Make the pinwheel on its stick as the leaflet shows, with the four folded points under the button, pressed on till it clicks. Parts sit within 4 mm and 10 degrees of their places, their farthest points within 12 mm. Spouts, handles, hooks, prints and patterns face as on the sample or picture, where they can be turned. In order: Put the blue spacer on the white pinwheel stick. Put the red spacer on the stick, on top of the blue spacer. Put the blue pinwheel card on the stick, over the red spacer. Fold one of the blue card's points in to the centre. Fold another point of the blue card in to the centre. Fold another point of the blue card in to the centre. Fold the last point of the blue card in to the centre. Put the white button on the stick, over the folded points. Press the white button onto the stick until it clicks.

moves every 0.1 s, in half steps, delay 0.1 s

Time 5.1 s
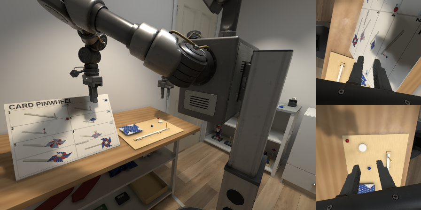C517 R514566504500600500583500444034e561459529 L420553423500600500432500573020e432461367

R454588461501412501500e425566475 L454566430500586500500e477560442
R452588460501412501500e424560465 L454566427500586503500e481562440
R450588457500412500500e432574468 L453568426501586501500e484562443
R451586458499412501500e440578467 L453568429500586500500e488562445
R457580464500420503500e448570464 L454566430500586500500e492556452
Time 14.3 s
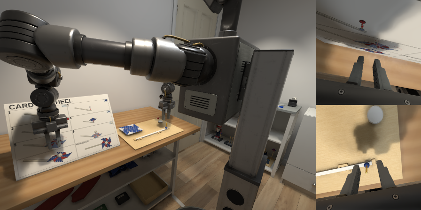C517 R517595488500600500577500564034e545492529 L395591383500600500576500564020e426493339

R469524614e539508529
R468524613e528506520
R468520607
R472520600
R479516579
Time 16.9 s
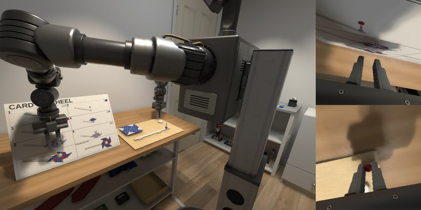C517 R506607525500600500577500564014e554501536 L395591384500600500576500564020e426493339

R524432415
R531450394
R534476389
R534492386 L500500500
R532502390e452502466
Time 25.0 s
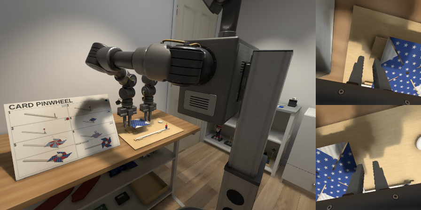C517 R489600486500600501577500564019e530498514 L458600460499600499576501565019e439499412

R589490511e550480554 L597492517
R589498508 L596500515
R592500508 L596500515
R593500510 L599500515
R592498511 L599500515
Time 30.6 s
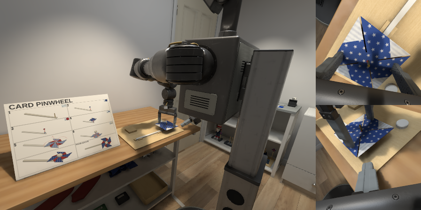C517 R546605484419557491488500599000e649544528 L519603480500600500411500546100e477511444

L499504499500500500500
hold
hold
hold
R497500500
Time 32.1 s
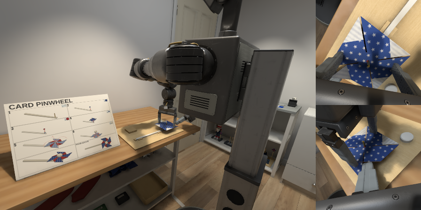C517 R534600482419557491488500599000e641548530 L519603480500600500411500545100e477511444

R462492504
R463500502
R472504503
R482504501
R490502501
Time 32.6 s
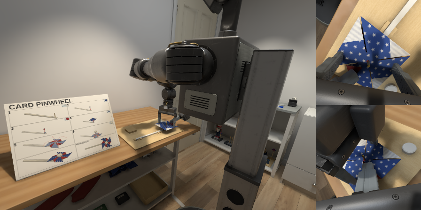C517 R526599483419557490488500599000e632551532 L519603480500600500411500545100e477511444

R500500500 L500504500500504500500
R524492499 L500504500500520500500
R550486496 L500504500500540500500
R575490499 L501504499500572500500
R588498504 L501504499500598500500e507472504
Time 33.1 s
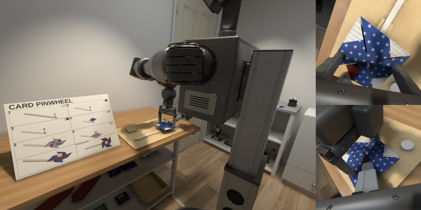C517 R532598482419557490488500599000e636549532 L519603480500600500422500562100e477510445

R576510507 L499504499500612500500
R554522506 L499504499500616500500
R525530503 L499504499499616499500e507484504
R504528501e496506499 L497506500499610499500e504494501
R494522500 L497504500500588500500e499504499
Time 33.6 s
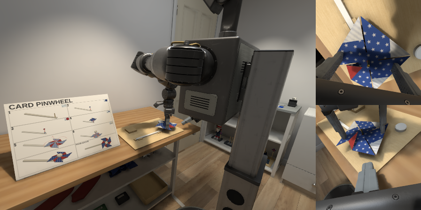C517 R547602483419557490488500599000e651542528 L519603480500600500510500599100e479503446

R490516501 L499504499500560500500
R482518496 L499504499500532500500e497506497
R475518494
R470512493
R469502494
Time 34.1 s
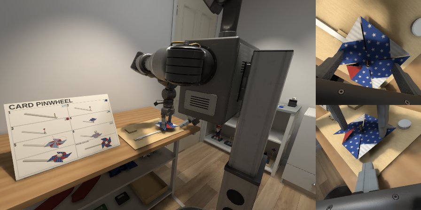C517 R542607483419557490488500599000e647546528 L519603480500600500545500589100e479503446

R473486495
R479474498
R480468500
R477468500
R469474502
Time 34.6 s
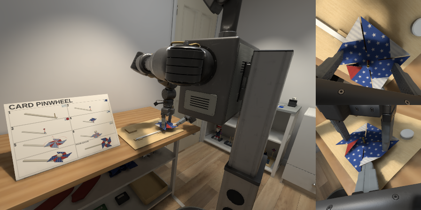C517 R536602482419557491488500599000e642549529 L519603480500600500545500589100e479503446

R463484502
R462494504
R463500502
R472502503
R480504503
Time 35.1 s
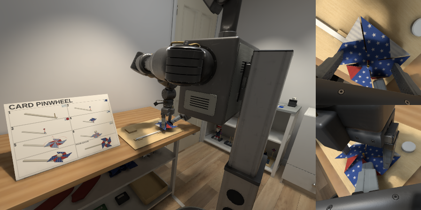C517 R527599483419557490488500599000e634550532 L519603480500600500545500589100e479503446

R489502503
R500500500 L501504499500504500500
R524492496 L500504500500520500500
R550486496 L500504500499542499500
R575490499 L500504497499572499500
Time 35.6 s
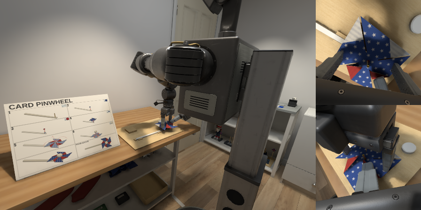C517 R528598482419557490488500599000e633550532 L519603480500600500553500585100e479503446

R588498504 L500504497500598500500e497510500
R576510507 L501504499500612500500e497516500
R554522506 L500504500500616500500e500510500
R525530503 L497506500500614500500
R504530501 L497506500500610500500e500504500
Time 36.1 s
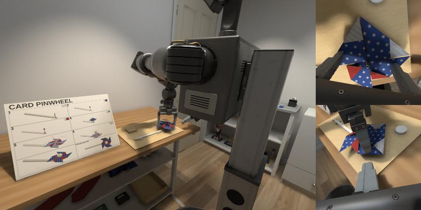C517 R546600483419557490488500599000e650541529 L520603480500600500598500520100e479503446

R494524500 L499504499500588500500
R490514501 L499504499499558499500
L499504499499532499500
hold
R500500500
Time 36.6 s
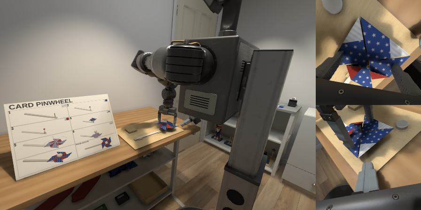C517 R545605484419557491488500599000e649544528 L519603480500600500589500455100e480502446

hold
R497502500
R487510496
R479516493
R472512491
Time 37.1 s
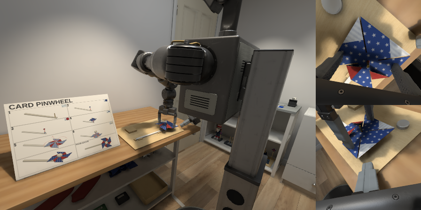C517 R544606483419557490488500599000e648545528 L519603480500600500589500455100e480501446

R469502494e470520507
R473486495
R479472498
R479468501
R476470501
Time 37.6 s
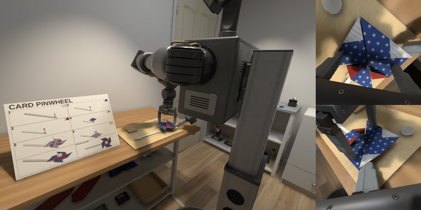C517 R537603482419557491488500599000e642549529 L519603480500600500589500455100e480502446

R469476502
R463484502
R462492504
R465498504
R472502503
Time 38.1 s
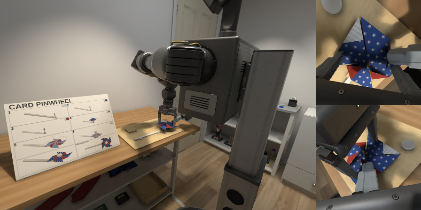C517 R529599482419557490488500599000e635550532 L519603480500600500589500455100e480502446

R482504501
R490502501
R500500500 L500504500500504500500
R523494497 L500504500500520500500e499510501
R550488496 L499504499500540500500e496516501
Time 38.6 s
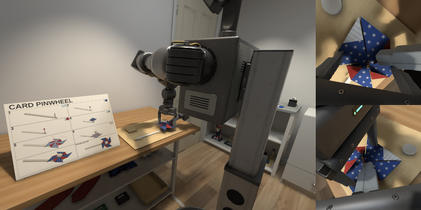C517 R525599483419557491488500599000e631551532 L519603480500600500589500454100e480502446

R575490499 L499504499500572500500e497510500
R589498502 L500504500500598500500
R576510507 L500504500500610500500e501504501
R554522506 L499504499500614500500e497510500
R524530505 L497504500499616499500e499506499
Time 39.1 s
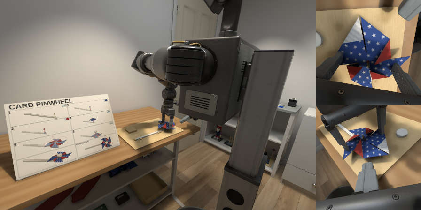C517 R543598483419557491488500599000e648543530 L519603480499600500540500409100e480502446

R504530501 L497504500499610499500e503498503
R494522500 L500504500500588500500
R492516500 L500504500500560500500
R483518497 L499504499500532500500
R475518494
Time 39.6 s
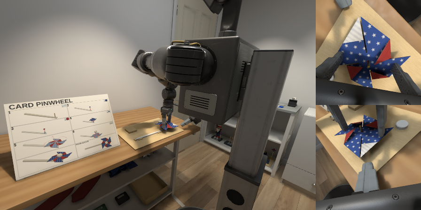C517 R545605483419557490488500599000e649544528 L519603480499600500457500410100e480501447

R469512491
R468502493
R473484495
R480472500
R480468500
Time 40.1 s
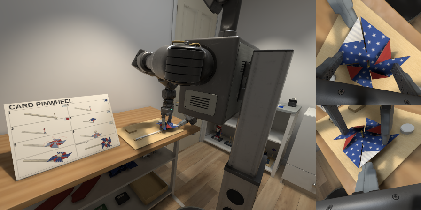C517 R538606482419557491488500599000e644549528 L519603480500600500455500411100e481501447

R476470501
R469476502
R463482502e462502518
R460492502
R463500502
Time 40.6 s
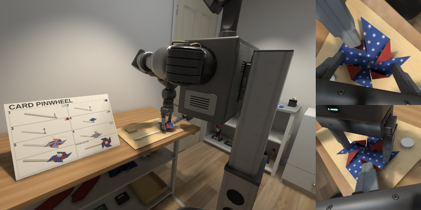C517 R530599482419557491488500599000e637549531 L519603480499600500455500411100e480501447

R473504504
R482504501
R490502501
R500500500
R524492499
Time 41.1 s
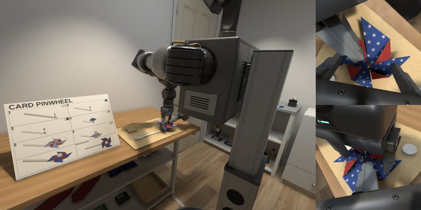C517 R525599483419557491488500599000e631551532 L519603480500600500455500411100e480501447

R550486496
R575490499
R588498504
R576510507
R554520506
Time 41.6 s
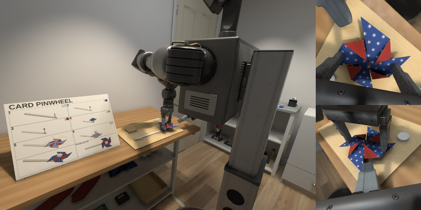C517 R542598483419557491488500599000e645544530 L519603480499600500455500411100e480501447

R525518503
hold
hold
hold
R500500500 L499504499500484500500
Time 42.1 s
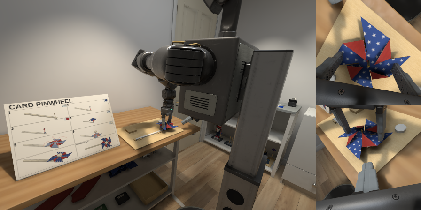C517 R547601484419557491488500599000e651541529 L519603480500600500455500411100e480501447

L499504499500462500500
L499504499500432500500
L500504500500408500500
L500504500500394500500
L501504499500390500500
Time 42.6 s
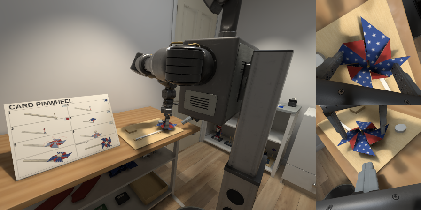C517 R547601484419557491488500599000e651541529 L519603480500600500509500400100e479504446

L499504499500388500500
L499504499500388500500
L499504499500388500500e497514497
L500504500500388500500e500504500
L500504500500390500500e500500500
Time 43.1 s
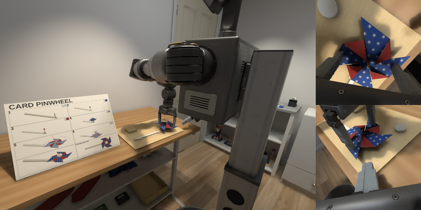C517 R547600484419557491488500599000e651541529 L519603480500600500590500456100e477511444

L500504500500388500500e499504499
L499504499499388501500e504504501
L499504499499388501500e503506500
L499504499500390500500e501504501
L500504497500390500500e500506500
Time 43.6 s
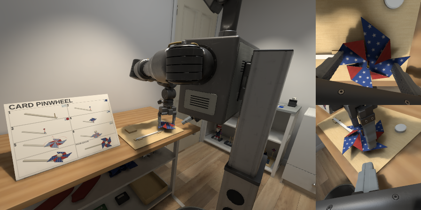C517 R547600484419557491488500599000e651541529 L519603480500600500590500544100e477511444

L500504497500388500500e501504501
L500504500500388500500e500504500
L499504499500388500500e503502503
L499504499500388500500e503498503
R496498507 L499504499500390500500e503502503
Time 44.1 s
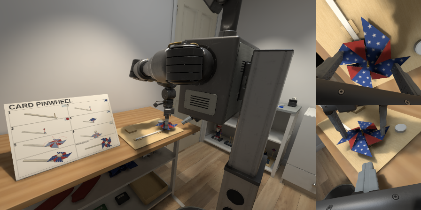C517 R547600484419557491488500599000e651541529 L519603480500600500499500600100e477512444

R491498517 L499504499500390500500e503502503
R481494541499502496500 L499504499500392500500e501502501
R472490561494504489500 L499504499500402500500e501502501
R470488569488510476500 L499504499500430500500e503496503
R470488569482518462500 L499504499500458500500
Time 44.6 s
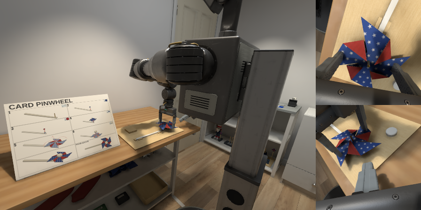C517 R542599493422562490491503599000e648536532 L519603480500600500419499558100e477511444

R475492558481524452500 L499502499499480499500
R484494541484528449500 L499498499499492499500
R488496528486532446500e352456555 L499496499
R491498520488534445500e328448542 L499486499500502500500
R489500511491540442500 L494470494500506500500
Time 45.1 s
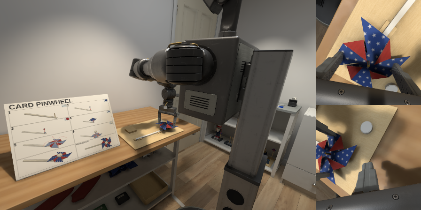C517 R537597505452587494519517597000e624525546 L519603480500600500412500547100e477511444

R486504503494544439500e303436508 L490458490500510500500e487454498
R463508502495548443500e304426485 L475458474500524500500e476438490
R436514506499552450540e312430463 L455464451500544500500e452440471
R414520509500548466540e349454454 L440476433500562500500e430452457
R401522510499538484540 L429486421500572500500
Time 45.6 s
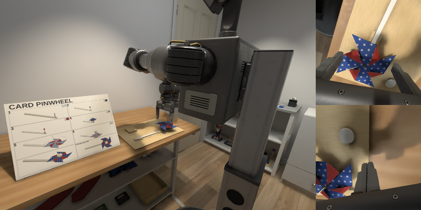C517 R529599507493600499559505580000e576509546 L514594474500600500422500562100e470499441

R414520509499526496540 L429490419499574499500
R439516506500518500527 L434492424499572499500
R465508504501510501500 L448494439499558501500
L465494459499540501500
L480498477499522501500
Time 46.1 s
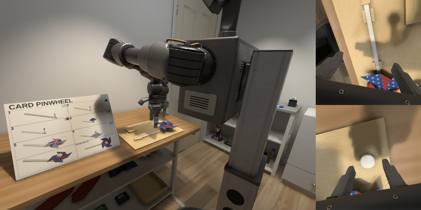C517 R510603510500600500577500564056e557509538 L497591455500600500473500596100e452492427

L493500493
hold
hold
R499508499
R500516497
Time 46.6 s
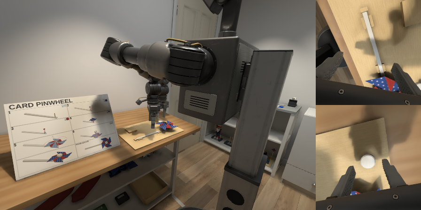C517 R510603510500600500577500564056e557509537 L494591452499600500483500599100e450491424

R500530497
R499536499
R500532500
R501522499500500500469
hold
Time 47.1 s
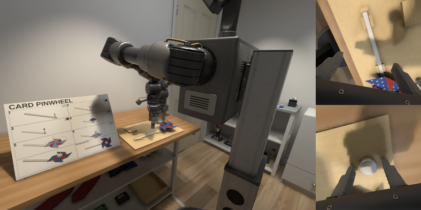C517 R510611509500600500577500564056e557514536 L494591452499600500483500598100e450491425

R500502500
hold
hold
hold
R501498499
R501488499
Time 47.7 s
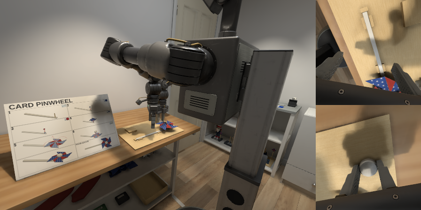C517 R510611509500600500577500564035e556515536 L494591452499600500483500598100e450491425

R501470496
R506440477e499456504
R513416456e484424498
R522410428e476412490
R529418407e464416474
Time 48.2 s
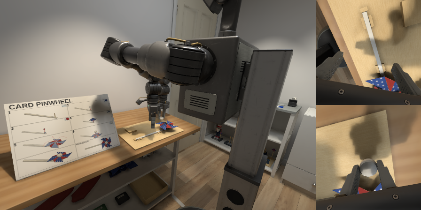C517 R511600505499600500577500564035e556505537 L494591452499600500483500599100e450491425

R531440403e459438470
R531464408e459466470
R522478431
R515488455
R507494479
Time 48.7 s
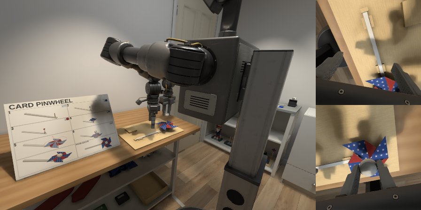C517 R518586482499600501577500564035e546492530 L494591452499600500483500598100e450491425

hold
hold
hold
R500510500
R500520500
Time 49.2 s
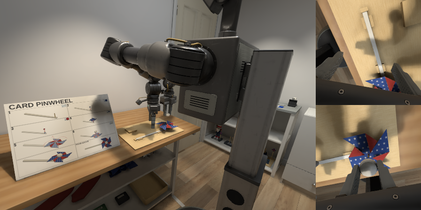C517 R519585480500600500577500564035e545491528 L494591452499600500483500598100e450491425

R500534500
R500544500
R500546500
R500540500
R500530500
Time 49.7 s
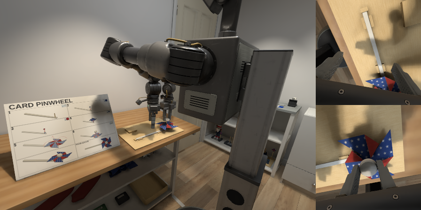C517 R519595480500600500577500564035e544499528 L494591452499600500483500598100e450491425

R501522499
R500514500
R500508500
hold
hold
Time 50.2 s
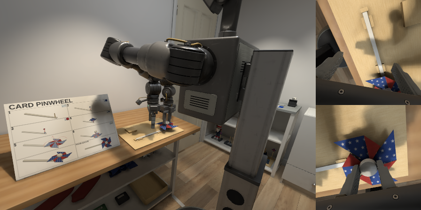C517 R519600480500600500577500564035e544504528 L494591452499600500483500598100e450491425

hold
R500500500500500500512
hold
hold
hold
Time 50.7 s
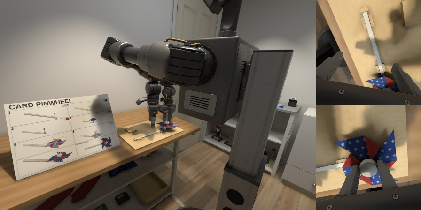C517 R519600480500600500577500564037e544504528 L494591452499600500483500598100e450491425

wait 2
R500492500
R500482500
R500480500
R500486500
R500492500
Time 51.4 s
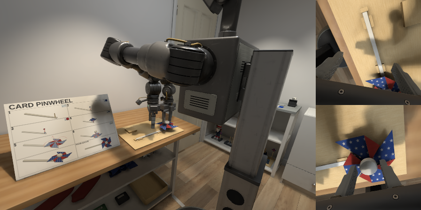C517 R519597480500600500577500564047e544502528 L494591452499600500483500598100e450491425

hold
hold
R501500499500500500465
hold
hold
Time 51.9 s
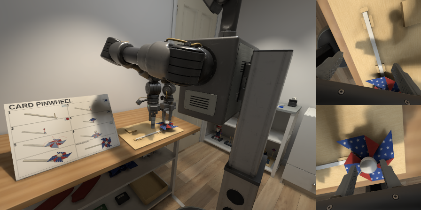C517 R519596480500600500577500564045e544501528 L494591452499600500483500598100e450491425

hold
hold
hold
hold
R500506500
R500512500
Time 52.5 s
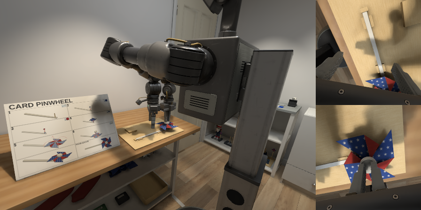C517 R519596480500600500577500564012e544501528 L494591452499600500483500598100e450491425

R500516500
R500516500
R500522500
R500524500
R500528500
